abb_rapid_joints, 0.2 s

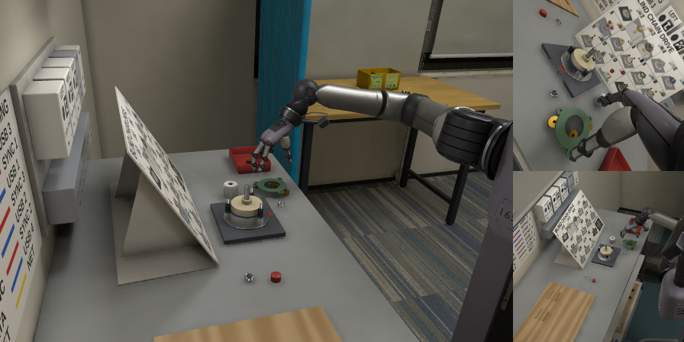R joints 102 130 87 103 -80 -65 -26, 259 -544 79, 0 0 -100, 100 -6 0, 81, tips 12 -11 103, 20 86 105, 5 90 105, -8 33 55. Torso joints 658. Base. Camera 872 263 546, -51 -74 -43, -83 56 4
MoveAbsJ [102.0,129.6,87.5,102.7,-80.4,-64.6,-26.1], vmax, fine, tool0;
g_MoveTo 80.6;
Set_thumb [12.5,-10.8,103.1];
Set_index [20.0,86.2,105.3];
Set_middle [5.1,89.9,105.0];
Set_ring [-8.3,33.5,55.4];
Set_torso [658.1];
Set_base [0.0,0.0,0.0];

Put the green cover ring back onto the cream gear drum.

MoveAbsJ [102.3,130.0,83.5,102.5,-81.0,-61.2,-27.4], vmax, fine, tool0;
Set_thumb [12.6,-11.2,103.1];
Set_index [20.1,89.1,104.1];
Set_middle [5.1,90.3,105.0];
Set_ring [-8.4,33.5,55.5];
